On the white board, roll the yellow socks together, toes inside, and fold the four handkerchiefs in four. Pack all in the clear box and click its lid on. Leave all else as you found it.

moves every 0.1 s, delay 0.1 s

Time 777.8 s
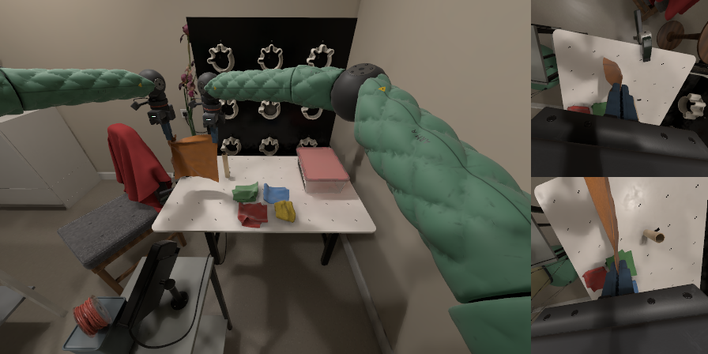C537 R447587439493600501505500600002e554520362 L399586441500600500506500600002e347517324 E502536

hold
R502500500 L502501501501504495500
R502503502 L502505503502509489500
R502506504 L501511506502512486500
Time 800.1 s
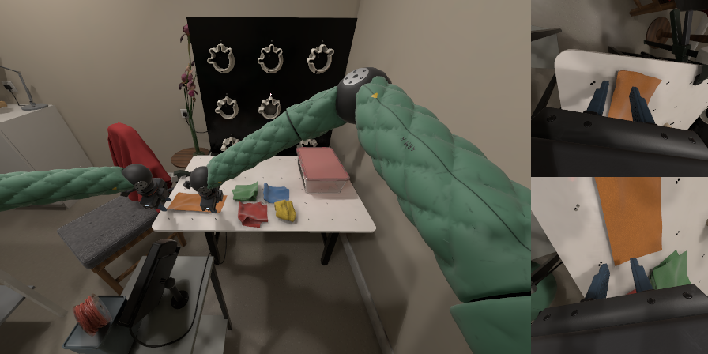C537 R448640397496594535505465594036e556520363 L395641400502594534504466594036e318547288 E502536

hold
hold
R501499499
hold
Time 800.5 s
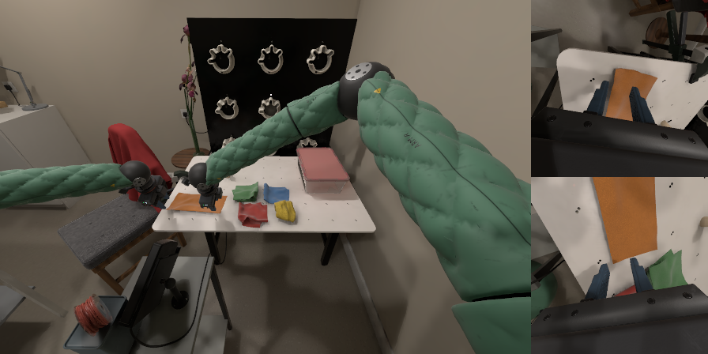C537 R448639397496594535504466594036e556519363 L395640400502594534504466594036e318547288 E502536

hold
R501497498
hold
R501498498
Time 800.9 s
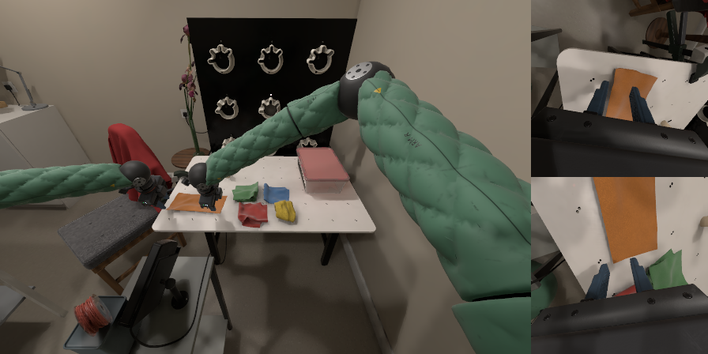C537 R448639397496594535504466594036e556519363 L395640400502594534504466594036e318547288 E502536

hold
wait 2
R501498499500494497504 L502498501499508501504
R501498499500487494507 L502498504498515502507
R500498499500483493500 L503497508497519503500
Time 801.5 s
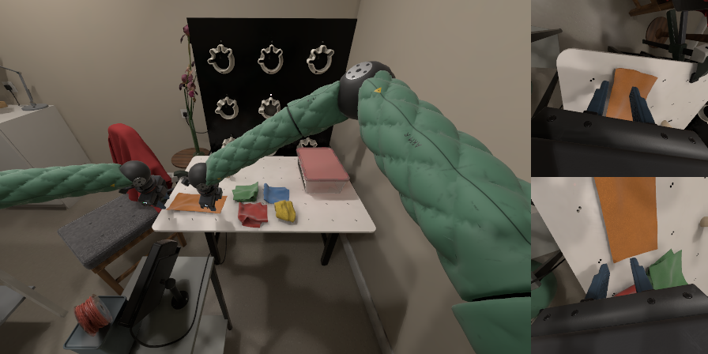C537 R448639397497594534499466594043e556518363 L395640400504594533511467594036e318546289 E502536

R499498498500483493504 L503497511497519504505
R499498498500484493500 L504497515497519504500
R499497498501484493504 L504497518497519503504e514494527
R499497498501483493500 L504497520497518503500
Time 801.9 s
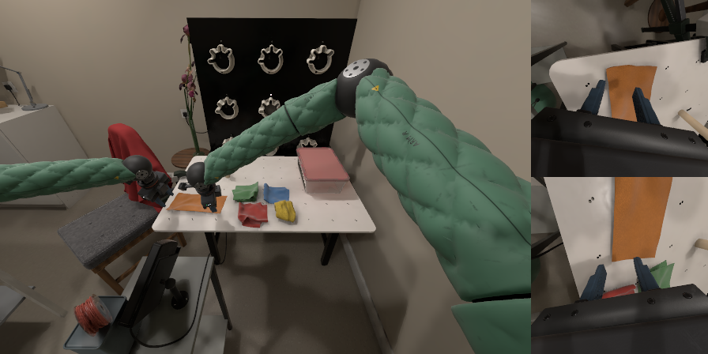C537 R447638397498594534473467591051e554517362 L396639406507596527537472589051e321545295 E502536

R498497498500483493503 L504496521497518503503
R498497498500484493500 L504497519496518503500
R497497499501484493504 L504497520497519503504
R497497499501483493500 L504497518497519503500
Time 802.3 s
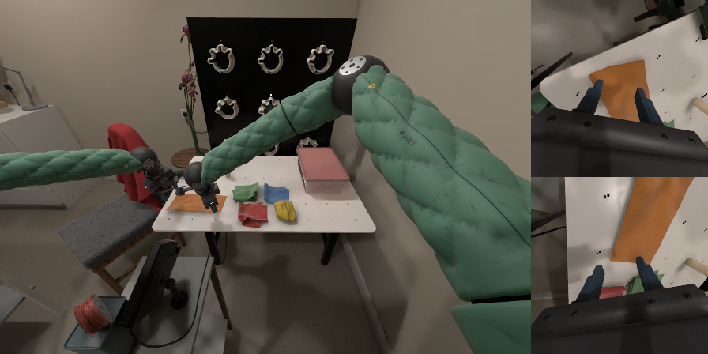C537 R446638396500594534450470581058e551516361 L397639414510598520560478577058e326543304 E502536

R496498499500483493500e487504500 L504497515497519504500
R496498499500484493500 L505498512497518504500
R495499499500484493500 L506498511497518503500
R493500500500484494500 L508500510497517503500
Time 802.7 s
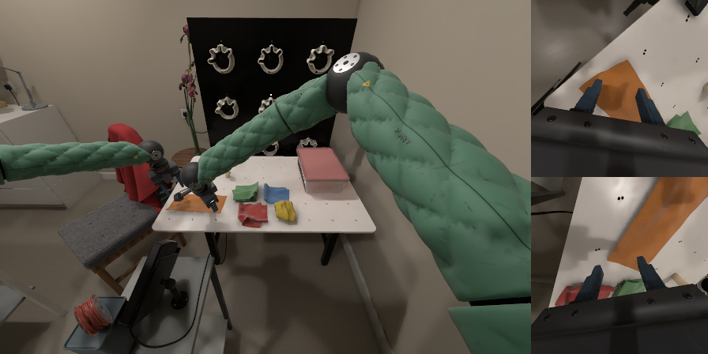C537 R444638396501594535429476567058e547515360 L398639421509599513579485559058e331543312 E502536

R491501501501484494500 L512500510497518503500
R489501502501485494500 L515502509497518503500e521501527
R488502501501485493500 L516501508497518503500
R486502502500484493500 L518501506497518503500
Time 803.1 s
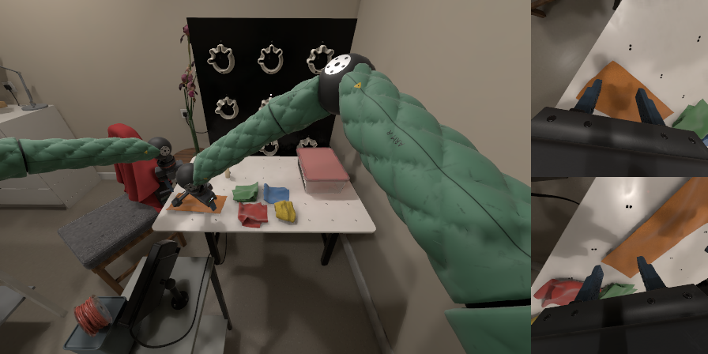C537 R440639397502594535414483549058e542516360 L403640425508599506592490538058e338542320 E502536

R485503502500484493500e485523503 L519503504497518503500
R485503503500484494500e490532506 L519504502497517503500
R484505503501485494500e487529504 L520504500498517503500
R479506506501486494500e481530502 L525506497498515503500
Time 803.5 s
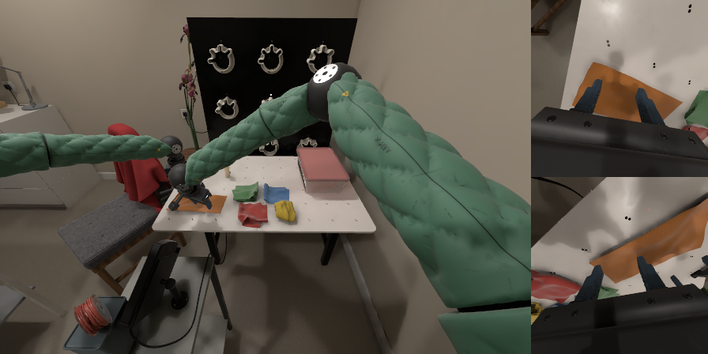C537 R433641399503593536404493526058e538523361 L411642427504600500599496511058e344542327 E502536

R473508507501488495500e479542503 L529509494498513503500
R474508509500490496500e480541502 L528510494498511502500
R479508508500491497500 L524509495498510502500
R487503504501494498500 L515504496499507501500
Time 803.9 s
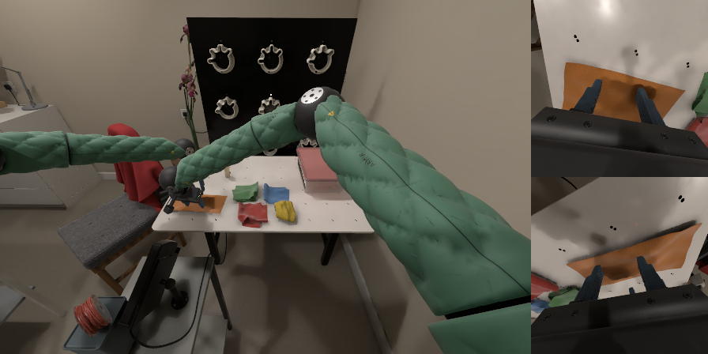C537 R422645402503593536401500510058e531534361 L422647425501600496600499494058e350543333 E502536

L506500497
hold
hold
hold
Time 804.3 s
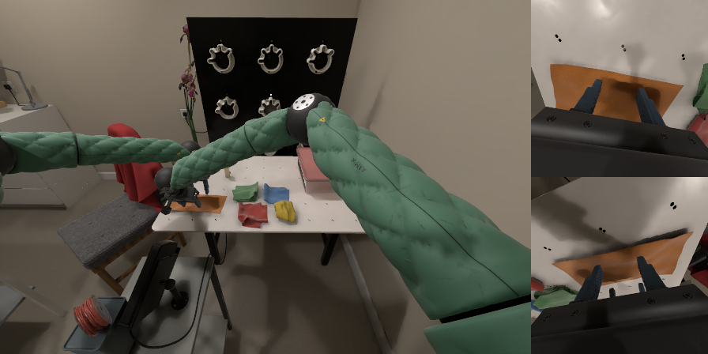C537 R421646402503593537400500508058e530534361 L423647425500600496600499491058e351543334 E502536

R501499500
R501499501 L501499500
R501499501
R501499500
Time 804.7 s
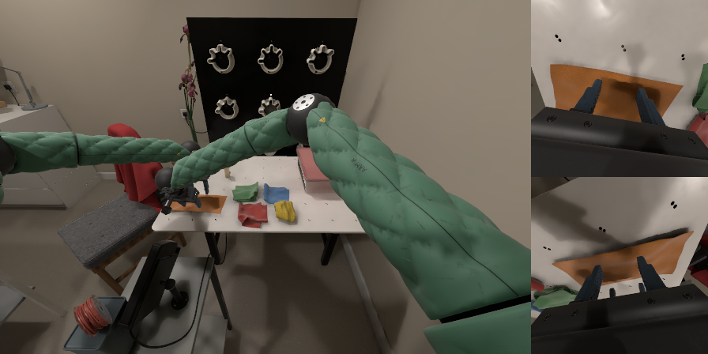C537 R421646403503593537400500508058e530534361 L423647425500600496600499491058e351543334 E502536

hold
hold
R501502499e497516501 L500502499
R501507499e499524502 L500507499
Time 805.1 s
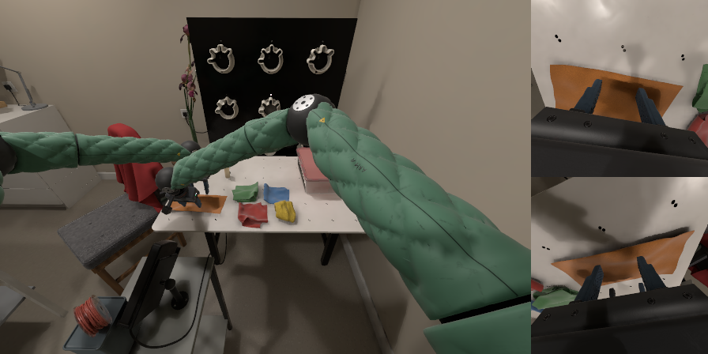C537 R421647403503593537400500508058e530535361 L423648425500600496600499491058e351543334 E502536

R501511499e500531503 L501511499
R501512499e499529502 L501512499
R501511498e497524501 L501511498
R501509498 L501510498
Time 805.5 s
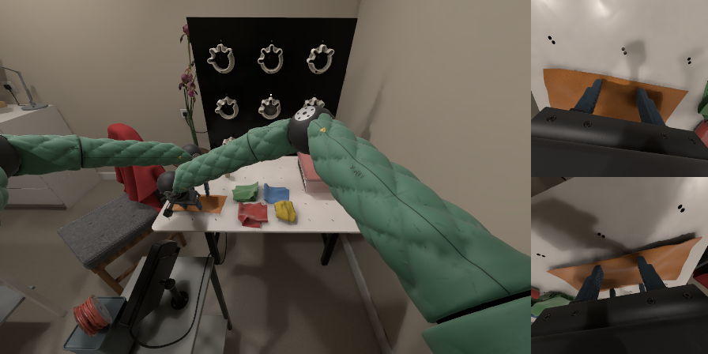C537 R421651403503593537400500508058e531542362 L423653425500600496600499491058e352546335 E502536

R500505499 L501505499
R501504499 L501505498
R501503499500500500490 L501505498500500500494
R501503500500500500490
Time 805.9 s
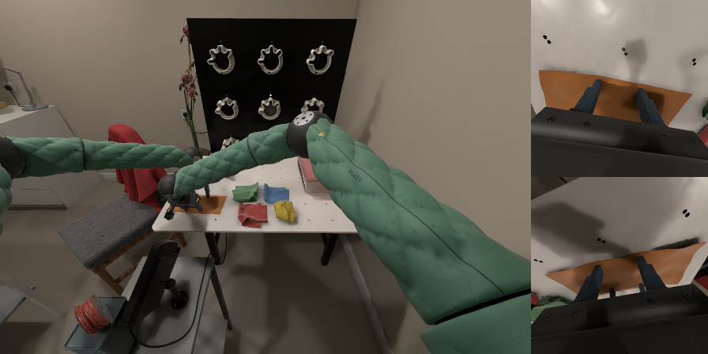C537 R421653404503593538400500508058e530544363 L423654426500600497600500491058e352547336 E502536

R501503500499500500490
R501503500499500500503 L500505499499500500497
R501503500500500500500
hold
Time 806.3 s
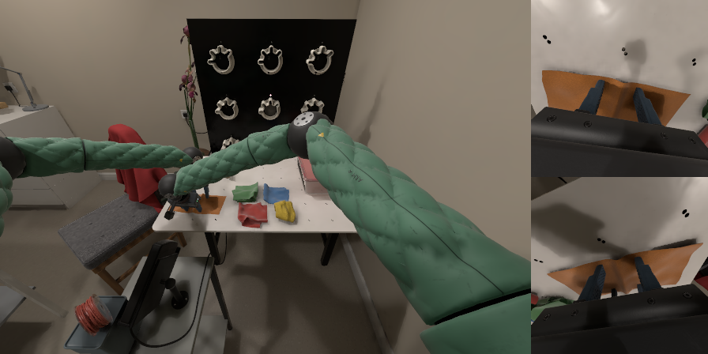C537 R421653404503593537400500508051e530545363 L423654426500600496600500491050e352547336 E502536

R501503500500500500490 L501505498500500500494
R501503500500500500490
R501503500500500500490
R501503499500500500504
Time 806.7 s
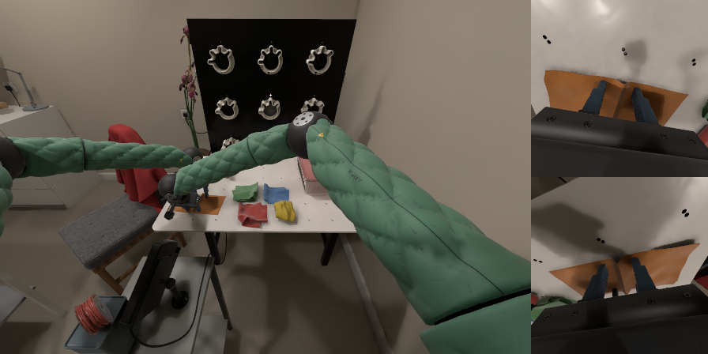C537 R421653404503593538400500508045e530545363 L423654426500600497600500491044e352547336 E502536

R501503499500500500496 L500505498499500500494
hold
hold
hold
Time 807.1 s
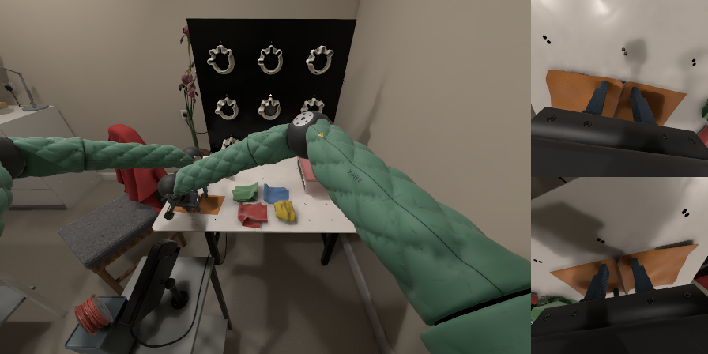C537 R421653404503593538400500508037e530545363 L423654426500600496600500492038e352547336 E502536

R501503499500500500492 L501505498500500500494
hold
R501503500499500500494 L500505498499500500494
hold
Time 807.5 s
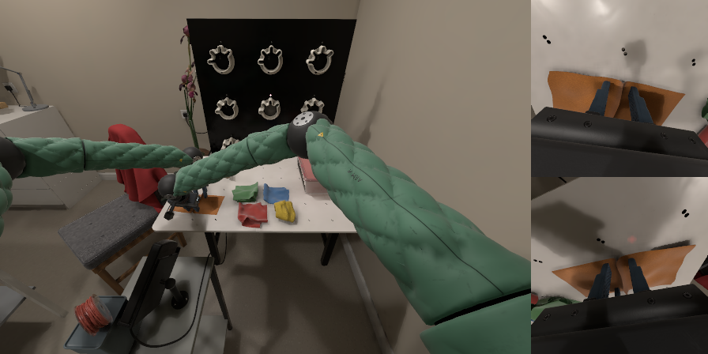C537 R420653404503593537400500509024e530545363 L423654426500600496600500492027e352547336 E502536

L501505498499500500497
hold
R502503499500500500492 L501505498500500500494
hold
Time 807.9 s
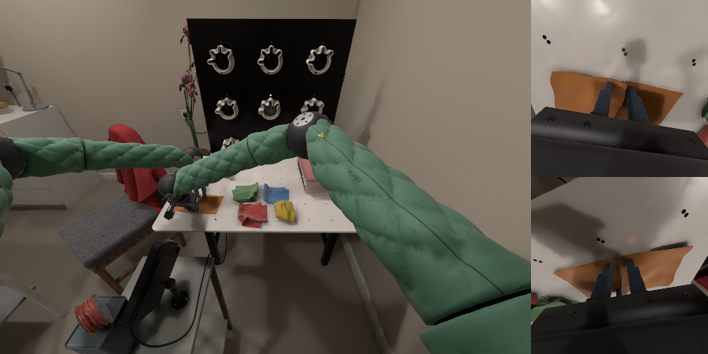C537 R421653404503593537400500509017e530545363 L423654426500600496600500492019e352547336 E502536

R502503499500500500493 L500505498500500500494
hold
L500505498499500500497
hold
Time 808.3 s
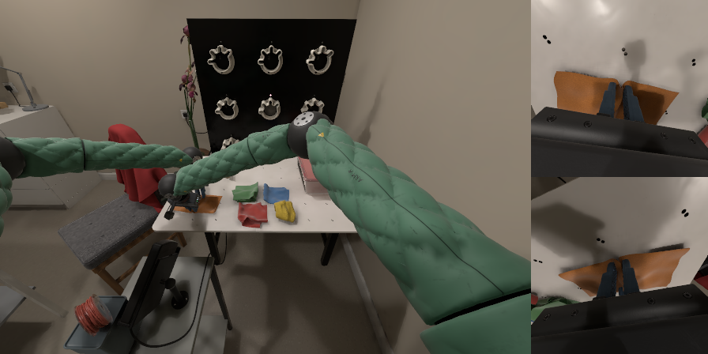C537 R421653404503593537400500509012e530545363 L423654426500600496600499492012e352547336 E502536

R501503499500500500495 L501505498499500500496
hold
L501505498500500500497
hold
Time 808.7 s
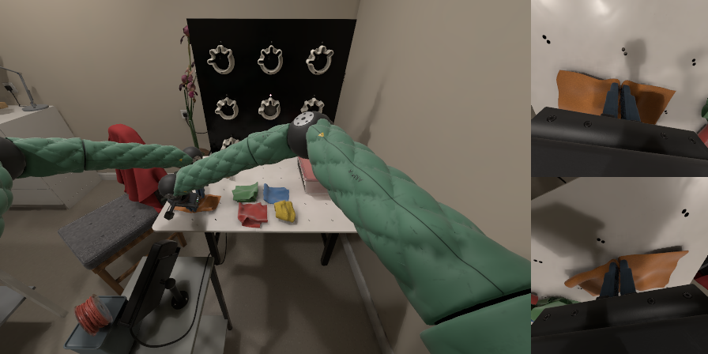C537 R421653404503593538400500509005e530545363 L423654426500600496600499492004e352547336 E502536

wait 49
R501501499 L500502499
R501499499 L500500499
hold
R501499499500500500495 L501500498
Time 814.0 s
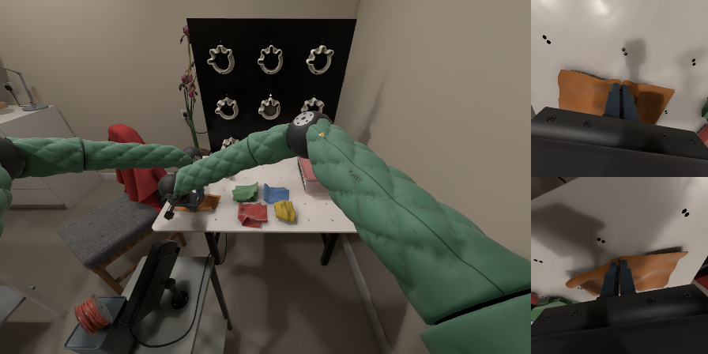C537 R421653404503593537400500509004e531544362 L423654426501600496600499491004e352547336 E502536

hold
hold
hold
hold
R501495499 L501496499
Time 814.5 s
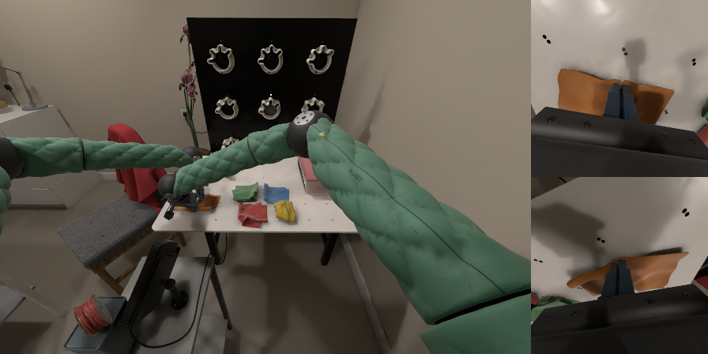C537 R421653403503593537400500509002e531544362 L423654425500600496600499492004e352547335 E502536

R501490499 L501491499
R501482499 L501483499
R501477499 L501477498
R501474499 L501473498
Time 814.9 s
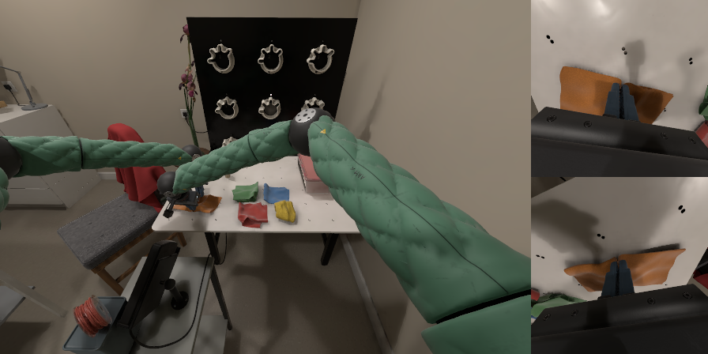C537 R421648403503593537400500509002e532540362 L423650425500600496600499492004e351544334 E502536

R501474499 L500474499e503492502
R499474499 L499474500
R498475499 L498475499
R495475500 L495475499
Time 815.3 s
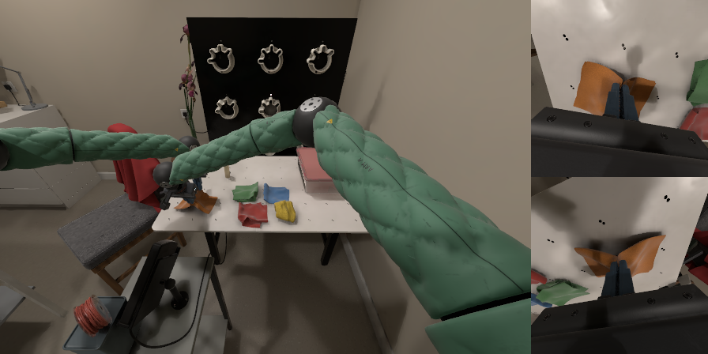C537 R420637403503593537400500509002e533534362 L423638425500600496600499492004e349539332 E502536

R492474500 L492474499
R490476499 L490476500
R490479500 L489479500
R485483501 L485484501
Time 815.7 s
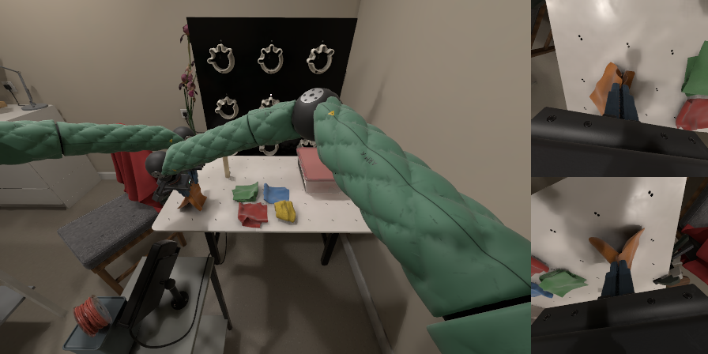C537 R417628404503593537400500509002e531530361 L419629425501600496600499492004e347536329 E502536

R480486501 L480487501
R479491500 L479490501
R482493500 L482492500e499500499
R490495500 L490495500
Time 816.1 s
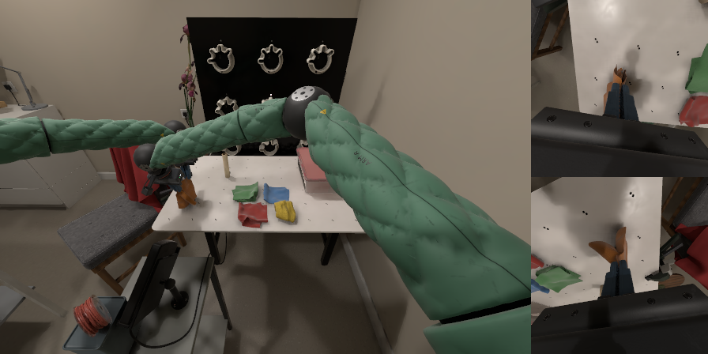C537 R409625404503593537400500509002e525531359 L411626426501600496600499492004e344535325 E502536

hold
hold
L502498499
hold
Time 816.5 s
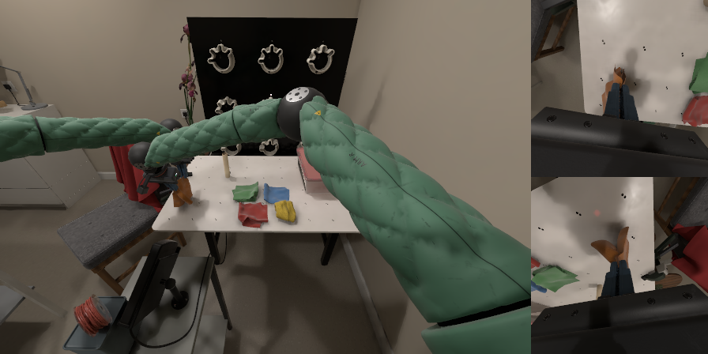C537 R408624404503593537400500509002e524530359 L410625426500600496600499492004e344534325 E502536

hold
R500498498 L500498498
R500498497
hold
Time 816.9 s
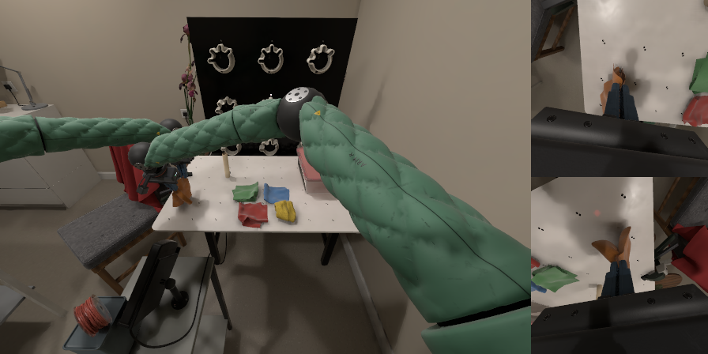C537 R407624404503593537400500509002e524530358 L410625426500600496600499492004e343534325 E502536

hold
hold
hold
hold
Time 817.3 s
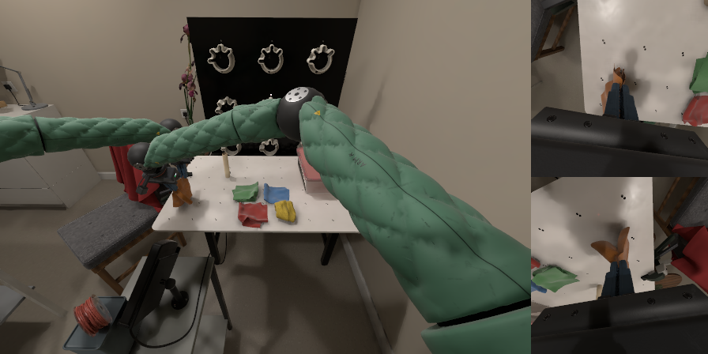C537 R407624404503593537400500509002e524530358 L410625426500600496600499492004e343535325 E502536

R501498499
hold
hold
R506498498 L506498498
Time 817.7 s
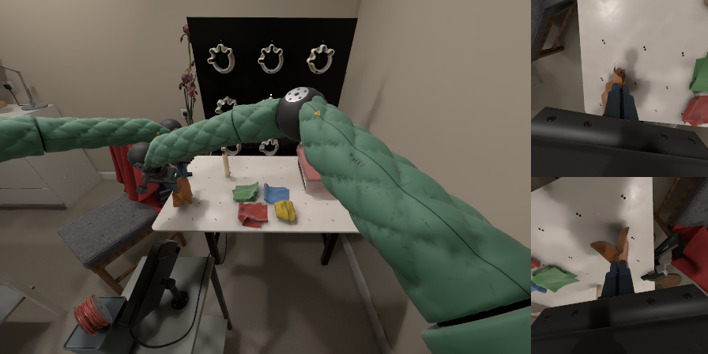C537 R407624404503593537400500509002e524530358 L410625426500600496600499492004e343535325 E502536

R513498497 L513498497
R525498496 L525498496
R537499494 L537498494
R547499494 L546498493
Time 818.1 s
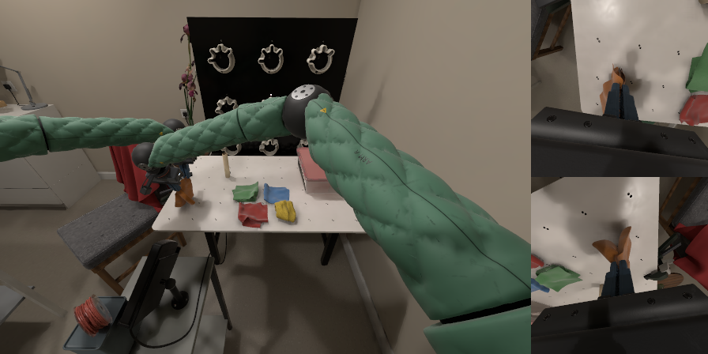C537 R414624403503593538400500509002e533528360 L417625425500600496600499491004e347534328 E502536

R552499493e539493507 L551498493e526501524
R552498493 L552499492e527501525
R547499492 L548498493e527502524
R539499494 L538499493e523503520
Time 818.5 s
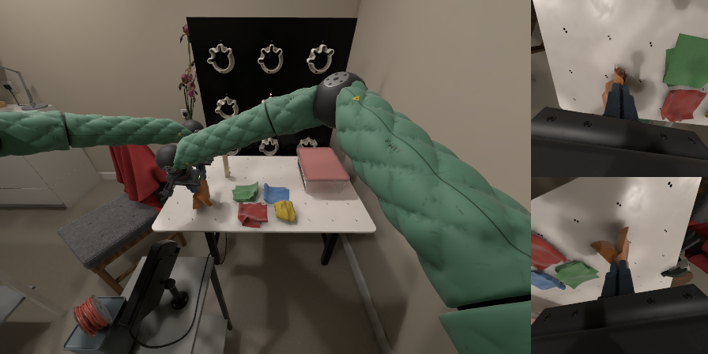C537 R434624401503593538400499508002e550522362 L436625423500600496600500492004e355533336 E502536

R528500496 L528499495
R514505497500500498500 L514504497500500498500
R501513498499500496500 L501513499500500496500
R491517499499500494500 L490517500500500495500
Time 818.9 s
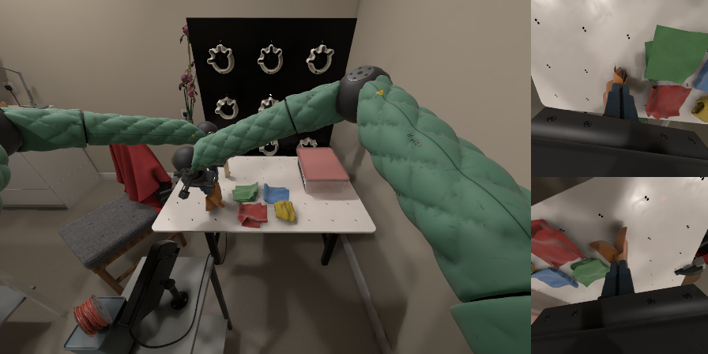C537 R442627400505593537400502508002e553522363 L444628421502600496600497491004e356534339 E502536

R486514500500500494500 L486515500499500495500
R485511500500500495500 L485511500499500495500
R485509500500500496500 L485509501500500495500
R483510500500500495500 L483510501500500495500
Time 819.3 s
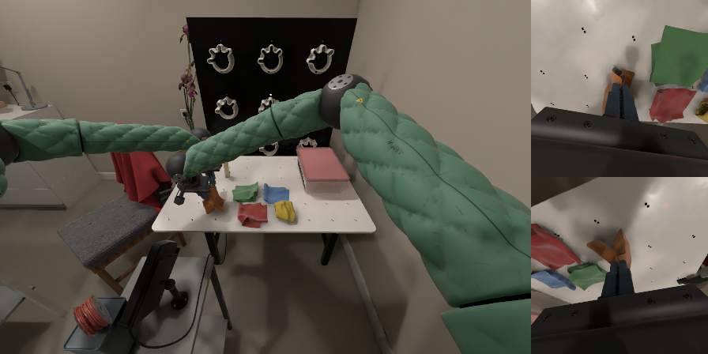C537 R438632400512592536401509508002e543526362 L440634422509599495599491491004e353540335 E502536

R482511501500500495500 L482511501500500495500
R481514500500500494500 L481514501500500494500
R481515501500500494500 L481516501500500494500
R482516500500500494500 L482516501500500494500
